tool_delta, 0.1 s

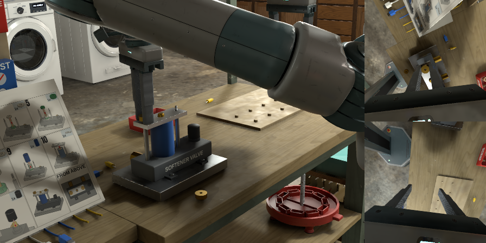R 289 298 1411, 0 100 0, -73 0 68, 90. L -102 362 1101, 0 100 0, -51 0 86, 25. Base. Camera 538, -1 32 95, 100 4 0

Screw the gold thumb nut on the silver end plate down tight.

R500500500500500500500 L500500501500500571475 B500500500
